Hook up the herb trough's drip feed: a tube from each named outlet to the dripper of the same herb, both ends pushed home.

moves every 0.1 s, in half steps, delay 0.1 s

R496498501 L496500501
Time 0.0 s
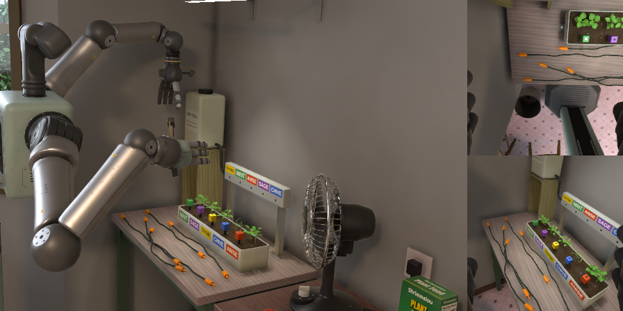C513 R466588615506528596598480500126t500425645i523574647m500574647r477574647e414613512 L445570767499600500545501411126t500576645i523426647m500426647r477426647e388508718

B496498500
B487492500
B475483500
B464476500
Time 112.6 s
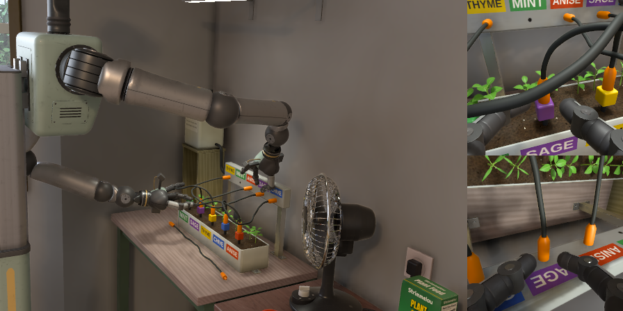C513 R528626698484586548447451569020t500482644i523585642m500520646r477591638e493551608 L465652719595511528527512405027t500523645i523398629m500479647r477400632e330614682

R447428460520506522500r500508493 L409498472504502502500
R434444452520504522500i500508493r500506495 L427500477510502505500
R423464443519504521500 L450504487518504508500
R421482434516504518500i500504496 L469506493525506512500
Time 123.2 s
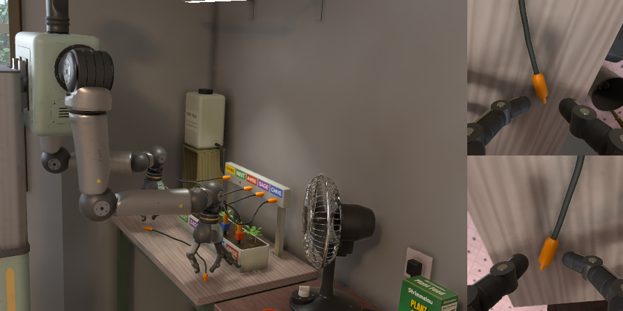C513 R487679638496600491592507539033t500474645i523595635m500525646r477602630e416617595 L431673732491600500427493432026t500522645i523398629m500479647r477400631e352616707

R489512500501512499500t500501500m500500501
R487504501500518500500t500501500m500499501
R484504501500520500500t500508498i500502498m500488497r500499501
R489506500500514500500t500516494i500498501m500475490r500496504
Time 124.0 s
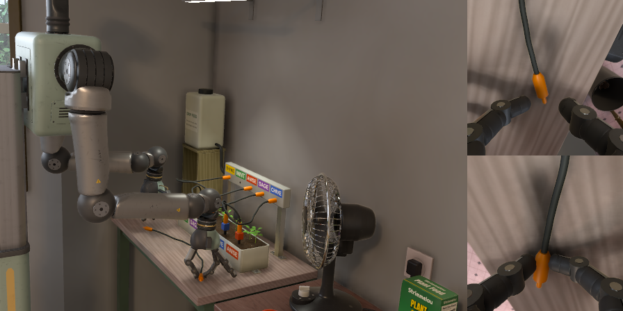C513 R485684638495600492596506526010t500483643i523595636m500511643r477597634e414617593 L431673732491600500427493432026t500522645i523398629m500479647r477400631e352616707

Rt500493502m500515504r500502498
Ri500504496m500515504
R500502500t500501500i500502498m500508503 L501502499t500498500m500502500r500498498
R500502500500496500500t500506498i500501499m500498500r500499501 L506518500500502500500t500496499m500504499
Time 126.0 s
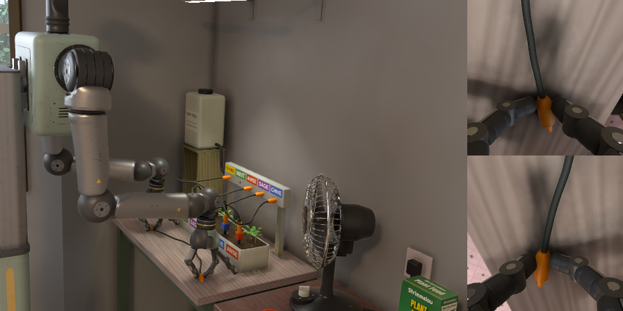C513 R485683638496600491594507535008t500484644i523600631m500510644r477600631e415617593 L433683733492600501425495434012t500515645i523399631m500484645r477398630e355616702

Rt500529484i500494505r500494505 Lt500475486i500504504m500537478r500505504
Ri500493505r500493505 Lt500472483i500507506m500539474r500507506
Rt500528485i500493504r500493504 Lt500472483i500507506m500539474r500506504
Ri500493504r500493504 Li500506505r500504503
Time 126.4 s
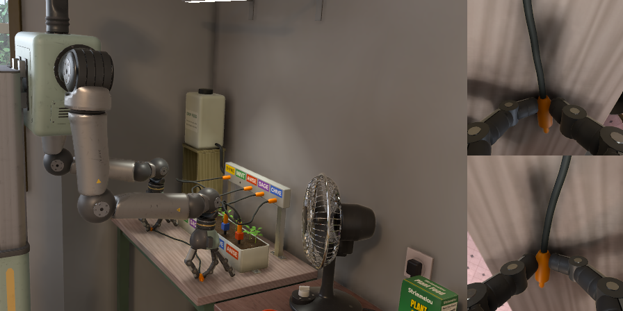C513 R485683638496600491594507535007t500485644i523593637m500510644r477593637e415617593 L432684733491600501425494434007t500512644i523403634m500487644r477405636e355616702

Ri500493504r500493504 Lt500473484i500505504r500503502
Ri500493504r500493504 Lr500505503
L497502500i500503502r500503502
R497490500i500493504m500462473r500494503 L496494498r500503502
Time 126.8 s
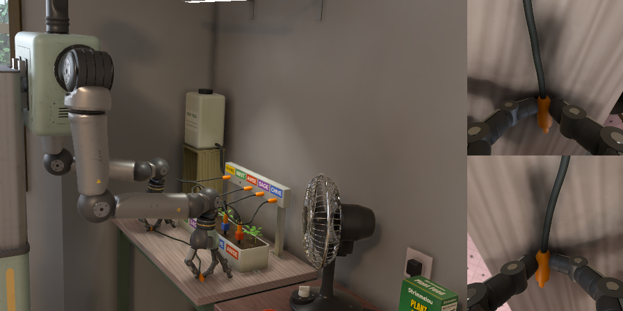C513 R485683638496600491594507535007t500485644i523587640m500510644r477584642e415617593 L432684733491600501425494434007t500512643i523409639m500487644r477411640e355616702

R494478500 L496484498r500503502
R486460505500494500500i500494503 L499470499500498497500
R473446509500488497500i500495502r500498501 L500458500503496494500r500501500
R453442514497480494500 L497456497506492489500
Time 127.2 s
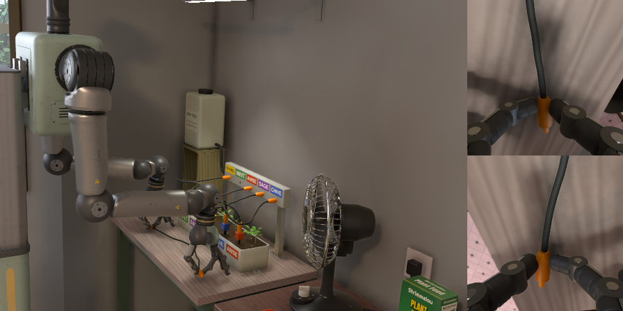C513 R484679639496600491593506536007t500485644i523581644m500510644r477579645e412617594 L433680733492600501425495434007t500512643i523413641m500487644r477414642e354616703

R437442520498472491500 L500458497508488485500r500501500
R430442524498466491500e458498484 L502462496509484481500r500503502
R428442525498464491500e461496484 L503466497511482479500r500505502
R434438528500464489500e468496483 L503468497511482479500
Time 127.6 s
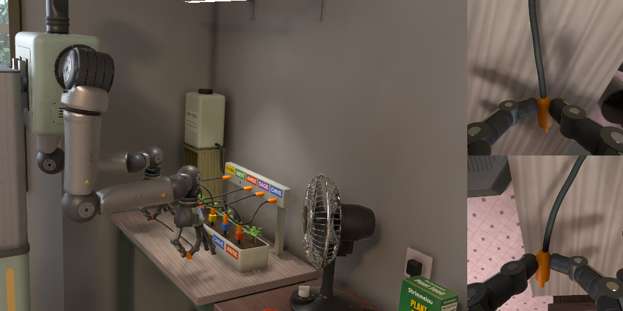C513 R472666643505599490584502554007t500485644i523578645m500510644r477578645e403617591 L433671733502600507431506427007t500512643i523413641m500487644r477416642e347616705

R441436530502466487500e474496483 L503468497509482478500
R449434533503468486500e485498489 L502468496508482476500r500503501
R456432535505468485500 L503466497508482476500
R465430535506470483500 L503468497508482476500
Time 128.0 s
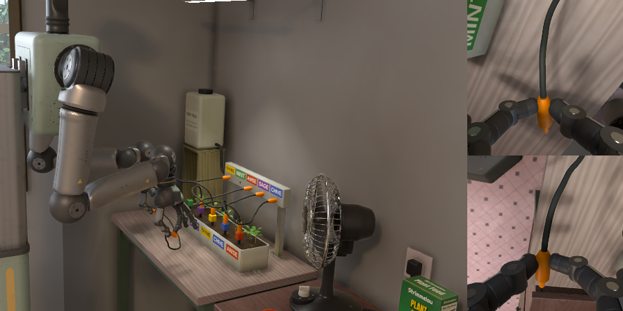C513 R459651650517598494567493574007t500485644i523578645m500510644r477578645e398616586 L434664732518597515445523420007t500512643i523413641m500487644r477421644e340616705

R474430537509472483500 L503468497507484478500
R481430539511472482500 L503468497505484476500e478498474
R487434539512472481500 L504470496507484475500e481500458
R495436542514472479500 L506468495505484473500e480498445
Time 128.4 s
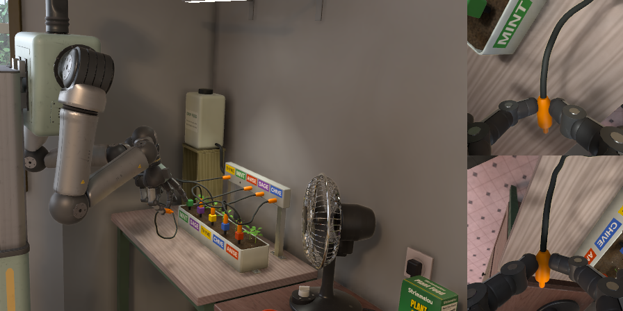C513 R453636658531595506547479586007t500485644i523578645m500510644r477578645e399616585 L435657733532592523461535415007t500512643i523413641m500487644r477422645e334615702

R501438548512474478500 L507468496504484475500
R508446553512476478500 L510470499504484475500
R516450559512474478500 L511470500503484473500
R523456563514474479500e554500526 L513472499501486472500
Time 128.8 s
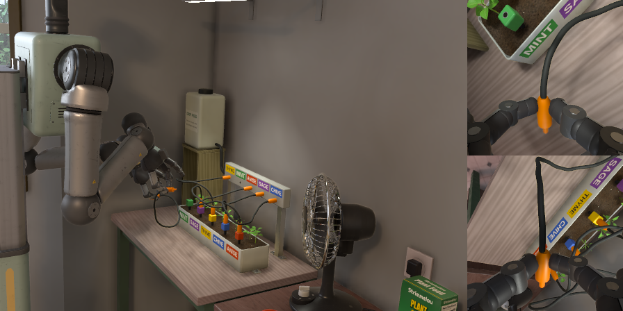C513 R453622669544587522524465591007t500485644i523578645m500510644r477578645e408617588 L437650732546583531480544413007t500512643i523413641m500487644r477422645e329614690

R528462569514474479500e561496528 L516474499503486473500
R537468572511472479500 L518476499501486472500
R543474577509470483500 L521478499501488472500
R552480583508470488500 L523480501500488470500
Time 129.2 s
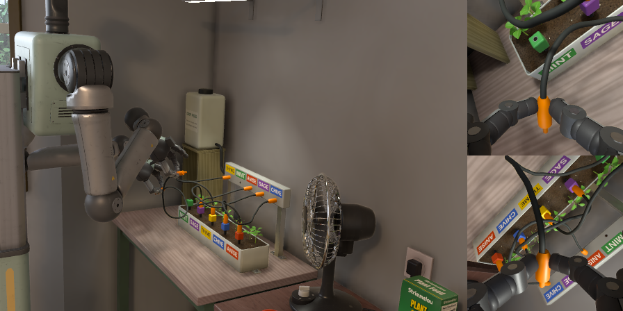C513 R460614685551577539499455589007t500485644i523578645m500510644r477578645e422616595 L441644733558572538499547412007t500512643i523413641m500487644r477422645e326612679

R556484584505470490500 L523484501498490472500
R556490582503470494500 L525486501498490472500
R560494583499468499500 L528488501498490472500
R560502580496468504500 L528492501498490472500
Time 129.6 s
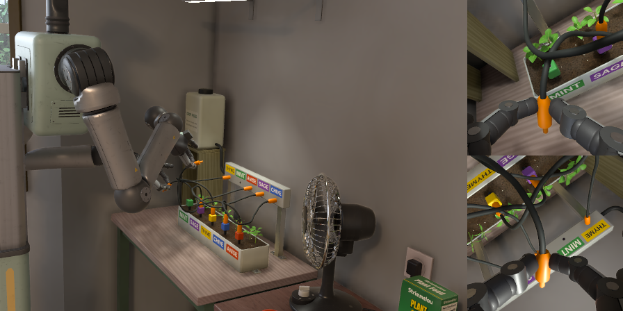C513 R472610704546571553475453585007t500485644i523578645m500510644r477578645e439611604 L447640734569559543516545412007t500512643i523413641m500487644r477422645e324611675

R556508579494468511500 L528496504497492470500
R552516572492468515500e499468602 L529498505497492470500
R544526563492470518500e519458586 L529498505497492470500
R535536550492472518500e549452556 L531498504496494469500
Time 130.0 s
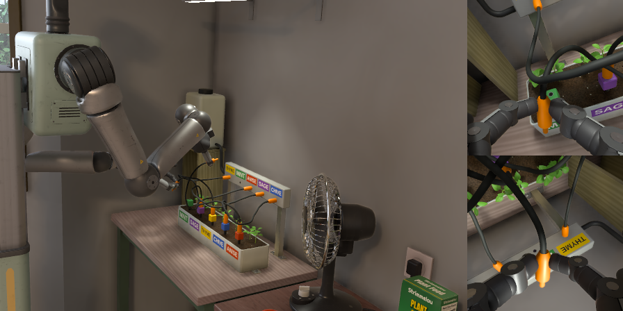C513 R484613722527577558458455579007t500485644i523578645m500510644r477578645e440605624 L454639735577544547531538413007t500512643i523413641m500487644r477422645e326611675

R530544538492472521500e564450537 L532498503496496469500
R526548525492476521500 L531500501497496470500
R520546519494478520500 L530500503497496470500
R515544516495480518500 L530498503497496470500
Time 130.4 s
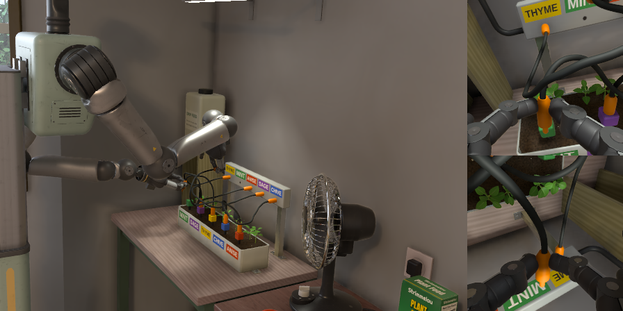C513 R491623732503583556449453572007t500485644i523578645m500510644r477578645e452594634 L461639736583527549542526413007t500512643i523413641m500487644r477422645e329612676

R511540512496482517500 L527498505495498474500
R508530506498488513500 L520498504497498481500
R506518503497492508500 L511500500498500486500
R500506500498496504500 L506498497
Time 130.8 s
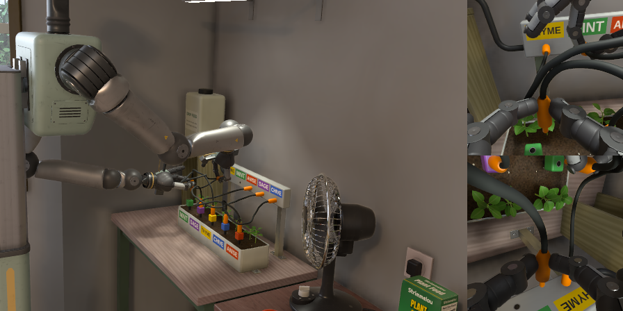C513 R493632735485584552445449566007t500485644i523578645m500510644r477578645e460585638 L467639737586512550548515414007t500512643i523413641m500487644r477422645e335613676

Rt500527485m500461472
hold
hold
hold
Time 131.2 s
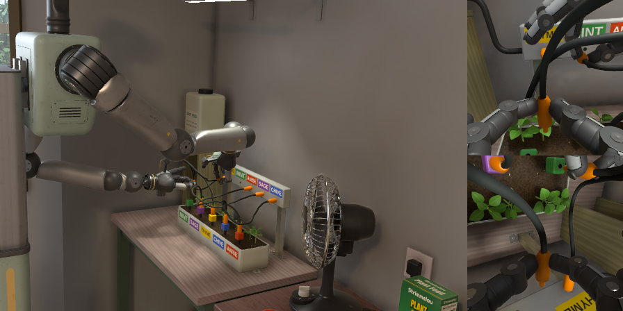C513 R493632735482584552445448566007t500485644i523578645m500510644r477578645e462583639 L468639737586509550548513413007t500512643i523413641m500487644r477422645e335614677

hold
R499500496
hold
hold
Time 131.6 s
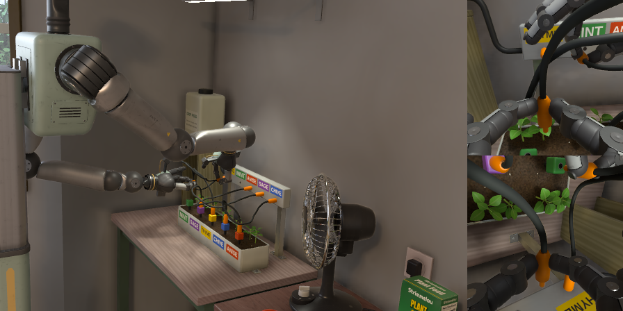C513 R494633735482584551445448566007t500485644i523578645m500510644r477578645e462583639 L468639737586510550548513413007t500512643i523413641m500487644r477422645e335614677

hold
hold
R507500496 L496506504
R517502495500502500500 L492514512
R530504494 L491522519497498500500
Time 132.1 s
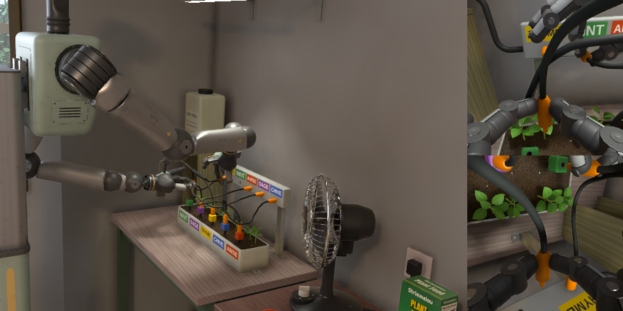C513 R495633735483584552445448566007t500485644i523578645m500510644r477578645e462583639 L468640738586510550548513413007t500512643i523413641m500487644r477422645e335614677

R538506495 L488530522
R534506493 L489526518499500501500
R526504493500502500500 L491518514
R512500495 L494506508
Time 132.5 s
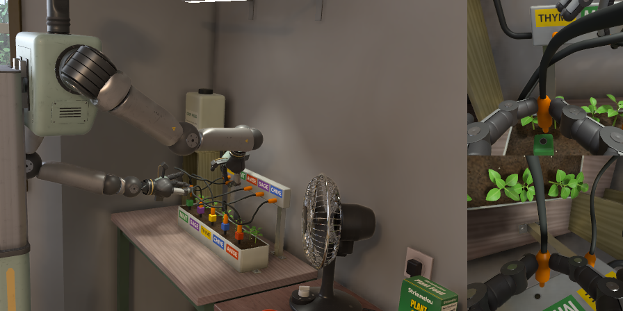C513 R502635734482584551446448566007t500485644i523578645m500510644r477578645e467578639 L466646742586511550549512413007t500512643i523413641m500487644r477422645e335614680

hold
hold
hold
hold
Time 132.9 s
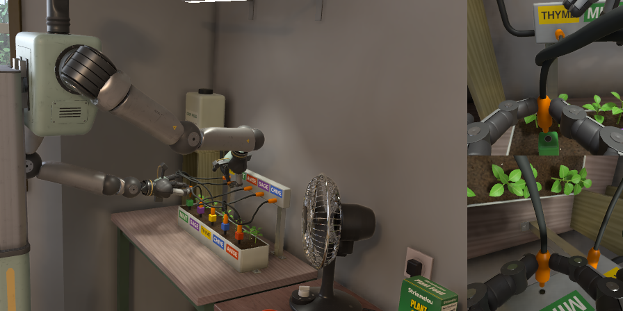C513 R504635734483584552446448567007t500485644i523578645m500510644r477578645e467577638 L465646743586511550549512414007t500512643i523413641m500487644r477422645e335614681

hold
R497498500 L500498497
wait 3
R504496502501500499500 L496504496
R510496505 L493510493
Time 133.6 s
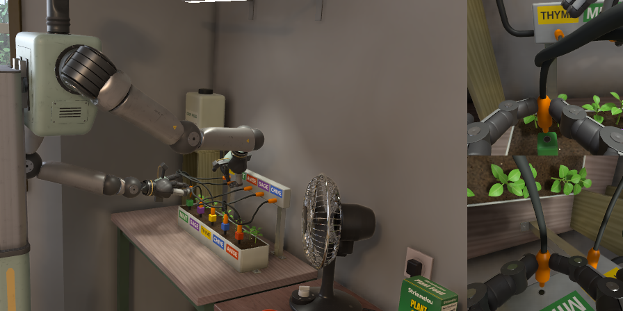C513 R504635734483584552446448566007t500485644i523578645m500510644r477578645e467577639 L466646743586511550549512414007t500512643i523413641m500487644r477422645e335614680

R511498506 L497512494
R507502507 L501510499
R508500506 L500510500
R507498502 L497508500
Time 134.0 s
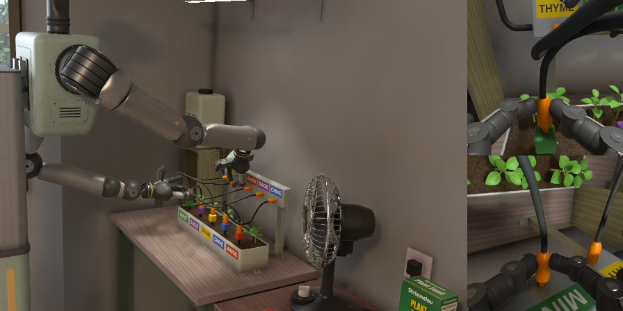C513 R506635736483584552446448566007t500485644i523578645m500510644r477578645e469573640 L465649742586511550549512414007t500512643i523413641m500487644r477422645e336614680

hold
L499502499
hold
hold
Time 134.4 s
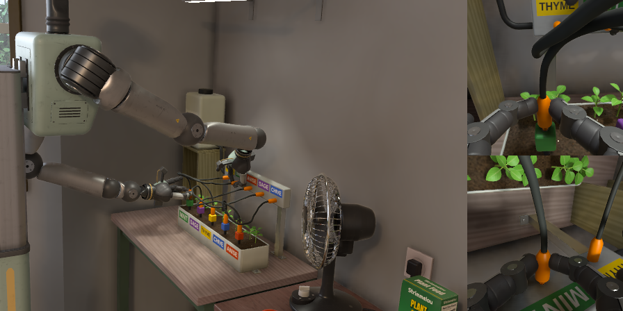C513 R507635736483584552446448566007t500485644i523578645m500510644r477578645e470571641 L465650742586511550549512414007t500512643i523413641m500487644r477422645e336615680

R504496502500500497500 L499506499499500501500
R508498503500502497500 L499512499497500503500
R510498505501502499500 L499516499
R514496506503502497500 L499520499
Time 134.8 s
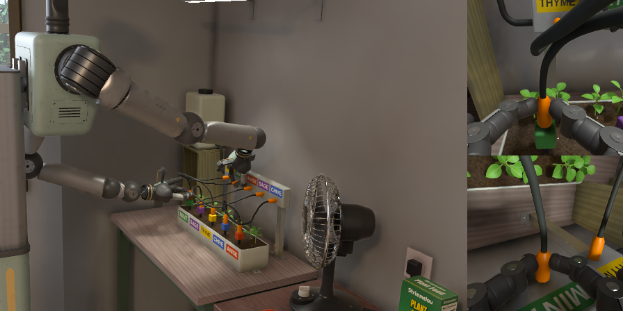C513 R508635737484584552446449567007t500485644i523578645m500510644r477578645e470571641 L465651742586512550549512413007t500512643i523413641m500487644r477422645e336615680

R518496508 L499522499498500504500
R515496508 L499520499
R514496506 L499522499
hold
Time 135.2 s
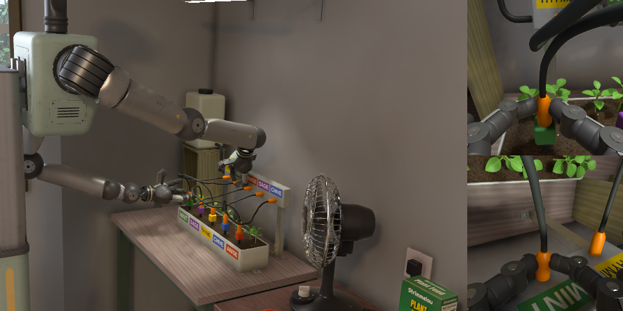C513 R509635737485584553446448566007t500485644i523578645m500510644r477578645e471568642 L465652742586512550549512414007t500512643i523413641m500487644r477422645e337615681

Rt500526486m500461471
hold
hold
R507496505t500528484m500462474 L499514499
R501498501 L499506499499500501500
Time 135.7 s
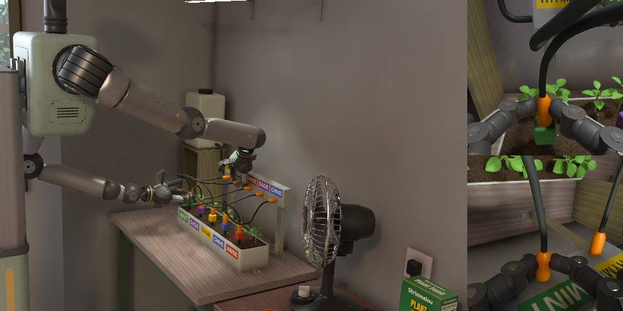C513 R509635737485584552446448566007t500485644i523578645m500510644r477578645e471567643 L465652742586512550549512414007t500511643i523413641m500487644r477422645e338615681

R496498498501500499500 L499500499
R493498495500498500500 L497494497500500500500
R493498495
L499494499
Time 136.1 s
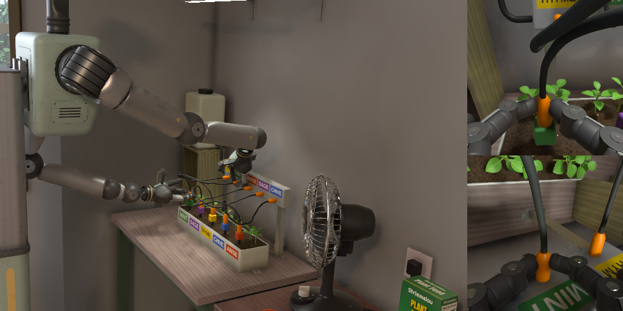C513 R509635737484584553445448566007t500485644i523578645m500510644r477578645e470571641 L465652742586512550549512414007t500512643i523413641m500487644r477422645e337615680

hold
hold
R494498497
R496498498t500522489m500470482 L499496499
Rt500508497m500489495
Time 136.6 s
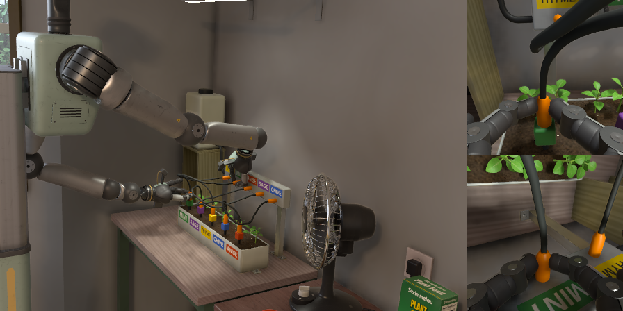C513 R509635737485584552445449566007t500485644i523578645m500510644r477578645e470571641 L465652742586512550549512414007t500512643i523413641m500487644r477422645e336615680

R497496497499500499500t500499500m500500501 L499498499t500479489m500531483
Rm500501500 Lt500493497i500499500m500512496
R497496497499500499500 Lt500501500m500501500
R499492496t500500499m500500499 L499500499500502500500m500500499
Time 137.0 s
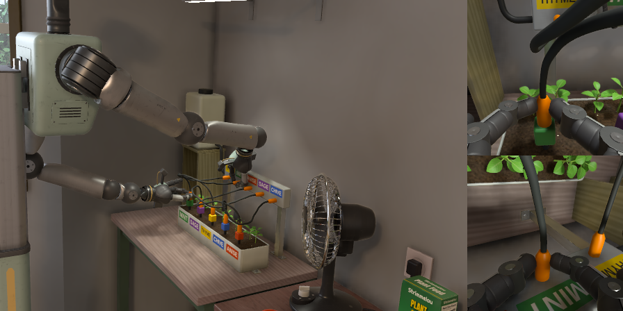C513 R509635737485584552445449566011t500483644i523578645m500512645r477578645e470571641 L465652742586512550549512414009t500513644i523413641m500486645r477422645e336615680

R502486493t500498500i500502499m500503500r500502499 L499500499t500500499i500500501m500500499
R506476486t500496500m500504500 Lt500500499m500500499
R508464479499502499500i500507497m500505501r500507497 L497500497t500502500i500501500m500498500
R508456476496506496500i500512494m500505501r500515492 Lt500503500m500497500
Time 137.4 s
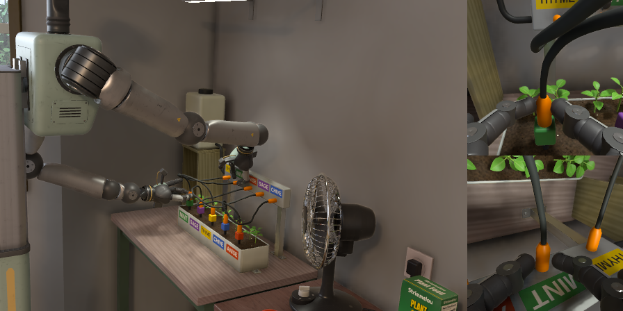C513 R510631735486585551445450567017t500480644i523579644m500515645r477579644e471571641 L465652742586512549548512413012t500514644i523413642m500484645r477422645e336615681

R505454476495512494500i500514492m500505501r500516491 L496498498500502500500t500503500m500497500
R501464483490520493500t500499501i500513491m500504501r500513491 L496498498t500503500i500494496r500495498
R498476491488526487500t500499501i500511492r500509493 Lt500504501i500488492m500498501r500486492
R493480495488530484500i500508494r500507494 L494500497t500505501i500483488r500483491
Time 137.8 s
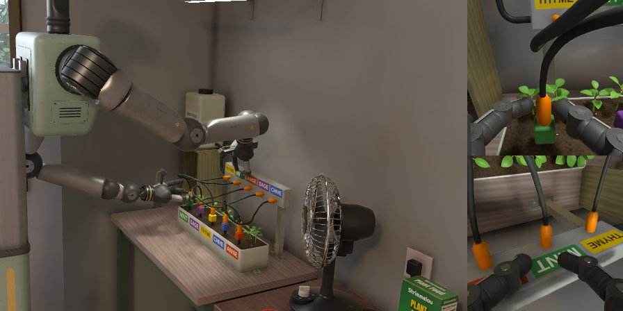C513 R512623731496588548451457575024t500478645i523595635m500520646r477596635e470574638 L465652742587512549547512413018t500518644i523416643m500481645r477420644e335615681

R492482497489532483500i500505496 L490498495m500498502r500484490
R492482497492530480500i500504497r500503497 L488498492i500492494r500489492
R493480495495526477500 L485498489i500496497
R495480494503522473500 L481498488i500496497r500496496
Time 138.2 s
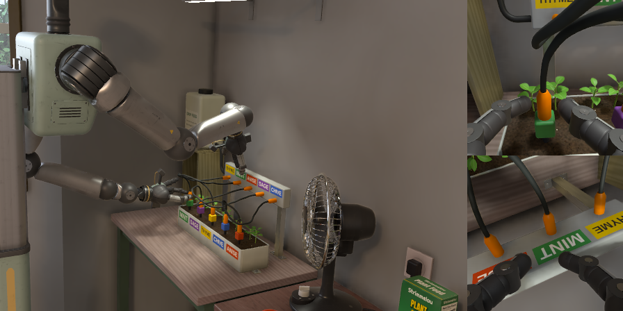C513 R511620731519590540464469588025t500478645i523602629m500520646r477602630e464582637 L463652741587512549547512413025t500521644i523403634m500479647r477401633e334614680

R492478494510516472500 L477498486i500496496r500496497
R492478491518506472500 L471498480i500496496r500496496
R492480491524498473500 L463498474r500497497
R492482491525488477500 L459494473
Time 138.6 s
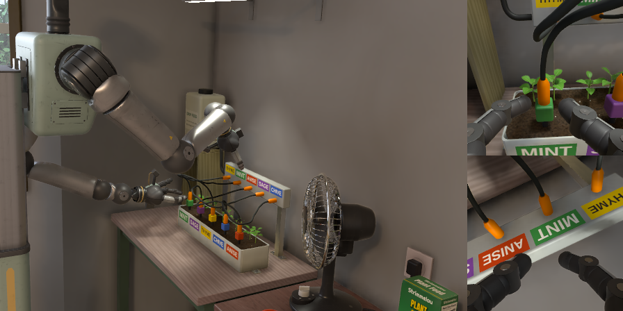C513 R510615730541579545467467588025t500478645i523603629m500520646r477602629e464589627 L457652738587512549547512413025t500522645i523402633m500479647r477398630e330613678

R492482491523480481500 L456492473e459486491
R492482491522476488500 L456492475e461484493
R493480493519472494500 L456490475e462482486
R493478495511470500500 L456490475
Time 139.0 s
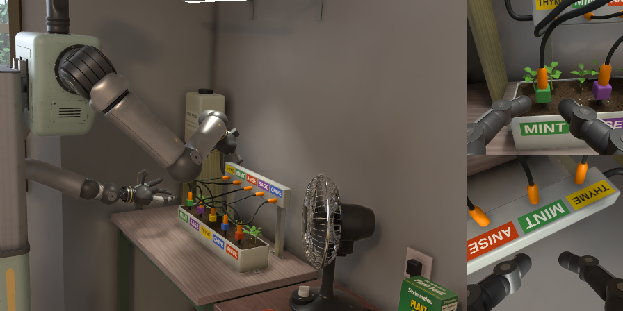C513 R508611728541565564450458576025t500478645i523603629m500520646r477602629e471590609 L448651732587512549547512413025t500522645i523402633m500479647r477398629e321609675

R493478495501470507500 L456490473
R493480498492472512500 L457490474500500497500
R493482498487474518500 L456490475
R493484498482476519500 L457492477
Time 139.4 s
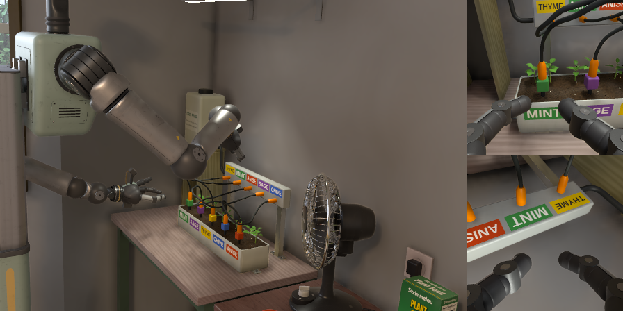C513 R507607728522568570437455564025t500478645i523603629m500520646r477602629e474588607 L439649726587511549547511413025t500522645i523402633m500479647r477398629e312604671

R493484498481480518500 L461490479
R494486500484486515500 L470492482
R496492498488492511500e522456526 L481494488
R497496497494496505500 L489498494
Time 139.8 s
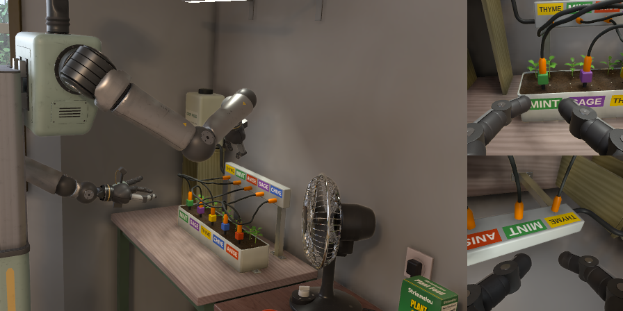C513 R505605728505578563435455561025t500478645i523603629m500520646r477602629e479577617 L431647722587511549547511413025t500522645i523402633m500479647r477398629e305599667

hold
hold
hold
hold
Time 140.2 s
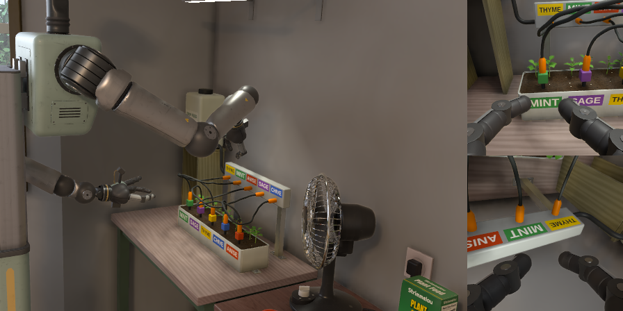C513 R505605727503579562435455561025t500478645i523603629m500520646r477602629e481574618 L431647722587511549547511413025t500522645i523402633m500479647r477398629e304599667

hold
hold
hold
hold
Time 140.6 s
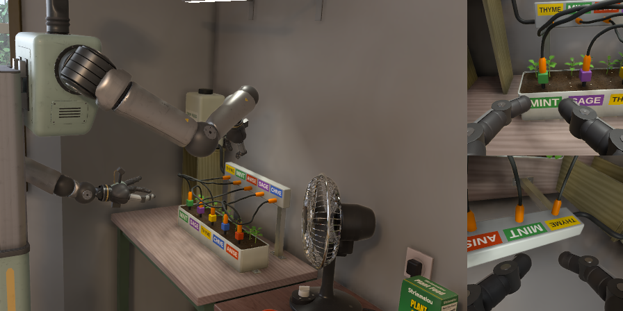C513 R505605727503579562435455561025t500478645i523603629m500520646r477602629e481574619 L431647722587511549547511413025t500522645i523402633m500479647r477398629e304599667

hold
hold
hold
hold
